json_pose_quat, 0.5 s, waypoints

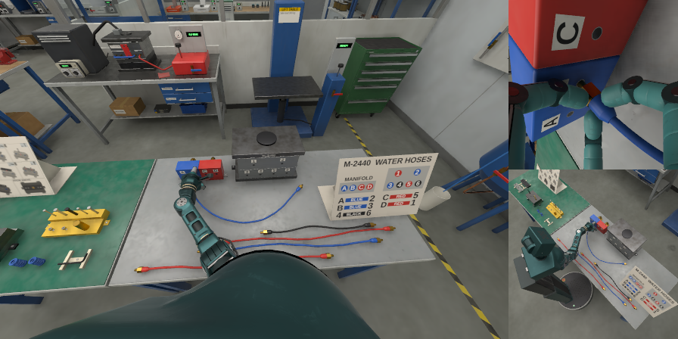R 537 432 56, 64 36 -68, -73 0 -69, 16, tips 0 -14 136, 15 9 136, -15 9 136. Base. Camera 103 17 767, 61 14 -78, 22 -98 0
{"arm": {"position": [0.537, 0.432, 0.056], "rotation": [0.378, -0.695, 0.596, -0.135], "gripper": 0.016, "thumb": [0.000, -0.014, 0.136], "index": [0.015, 0.009, 0.136], "middle": [-0.015, 0.009, 0.136]}, "base": [0.000, 0.000, 0.000]}

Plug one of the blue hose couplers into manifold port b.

{"arm": {"position": [0.542, 0.435, 0.056], "rotation": [0.426, -0.668, 0.585, -0.172], "gripper": 0.001, "index": [-0.001, 0.005, 0.124], "middle": [0.001, 0.005, 0.125]}}
